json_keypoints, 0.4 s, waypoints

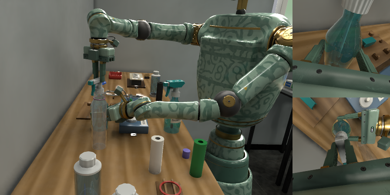R 628 -160 215, -2 -1 -100, -58 82 0, 18. L 624 -157 76, 48 -83 -29, -86 -51 2, 71. Base. Camera 915 664 427, -50 -81 -31, -86 50 7
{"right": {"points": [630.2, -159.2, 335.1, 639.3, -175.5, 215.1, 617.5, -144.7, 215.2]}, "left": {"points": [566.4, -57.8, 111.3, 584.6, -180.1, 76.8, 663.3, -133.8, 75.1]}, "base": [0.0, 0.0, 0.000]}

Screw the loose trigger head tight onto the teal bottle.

{"right": {"points": [630.1, -159.8, 335.1, 635.1, -169.0, 215.2, 623.8, -152.4, 215.1]}, "left": {"points": [567.0, -58.9, 111.0, 589.6, -179.0, 75.8, 661.9, -135.4, 74.7]}}
